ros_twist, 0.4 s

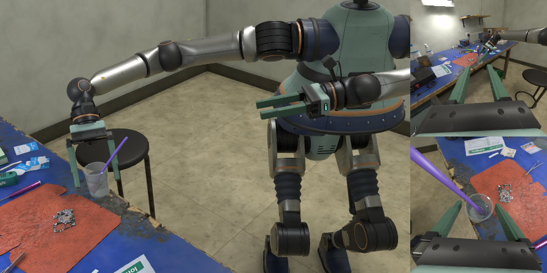R 340 -692 44, 70 19 -69, 26 -96 1, 80. L 324 -301 205, 2 -99 -16, -100 -2 1, 40. Camera 1141 -472 638, -85 4 -52, 6 100 -2

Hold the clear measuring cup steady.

right_twist: {linear: {x: -0.063, y: -0.015, z: 0.067}, angular: {x: 0.00, y: 0.00, z: 0.00}}
right_gripper: {position: 0.080}
left_twist: {linear: {x: 0.000, y: 0.000, z: 0.000}, angular: {x: 0.00, y: 0.00, z: 0.00}}
left_gripper: {position: 0.040}
